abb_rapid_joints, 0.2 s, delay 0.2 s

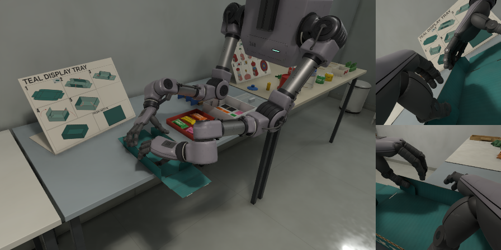R joints 18 -10 91 26 -71 -1, 575 -67 805, -5 55 -83, 98 19 7, 96, tips 15 -38 106, 29 132 105, 5 133 106, -19 133 102, -45 127 79. L joints 30 -4 70 60 -66 -69, 640 40 818, 27 -49 -83, -40 73 -56, 38, tips 16 -21 124, 23 -73 125, 5 -73 125, -13 -74 122, -34 -74 109. Torso joints 408. Base. Camera 1008 700 1378, -54 -69 -49, -81 59 6
T_ROB_R: MoveAbsJ [17.5,-10.4,91.0,25.7,-71.0,-1.1], vmax, fine, tool0;
T_ROB_R: g_MoveTo 96.0;
T_ROB_R: Set_thumb [15.3,-37.9,106.4];
T_ROB_R: Set_index [29.0,132.3,104.5];
T_ROB_R: Set_middle [5.0,133.1,105.5];
T_ROB_R: Set_ring [-19.0,133.1,101.6];
T_ROB_R: Set_little [-45.4,126.9,78.6];
T_ROB_L: MoveAbsJ [30.2,-3.8,70.4,60.4,-66.1,-68.5], vmax, fine, tool0;
T_ROB_L: g_MoveTo 37.8;
T_ROB_L: Set_thumb [15.8,-20.7,124.1];
T_ROB_L: Set_index [22.9,-73.4,125.3];
T_ROB_L: Set_middle [5.0,-73.5,125.0];
T_ROB_L: Set_ring [-13.2,-73.6,121.8];
T_ROB_L: Set_little [-33.8,-74.5,109.1];
Set_torso [408.4];
Set_base [0.0,0.0,0.0];

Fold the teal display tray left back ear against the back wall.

T_ROB_R: MoveAbsJ [17.4,-10.3,90.9,26.0,-70.8,-1.1], vmax, fine, tool0;
T_ROB_R: Set_thumb [14.3,-38.7,104.8];
T_ROB_R: Set_index [28.5,132.0,105.1];
T_ROB_R: Set_middle [5.0,133.1,106.0];
T_ROB_R: Set_ring [-18.9,132.5,101.6];
T_ROB_R: Set_little [-46.0,128.2,75.3];
T_ROB_L: MoveAbsJ [30.7,-3.9,73.3,59.4,-68.6,-65.7], vmax, fine, tool0;
T_ROB_L: g_MoveTo 37.6;
T_ROB_L: Set_thumb [15.8,-21.1,124.0];
T_ROB_L: Set_index [23.0,-73.7,125.5];
T_ROB_L: Set_middle [5.0,-74.1,125.2];
T_ROB_L: Set_ring [-13.6,-74.1,121.8];
T_ROB_L: Set_little [-33.7,-74.6,109.1];
Set_base [0.0,0.2,0.0];
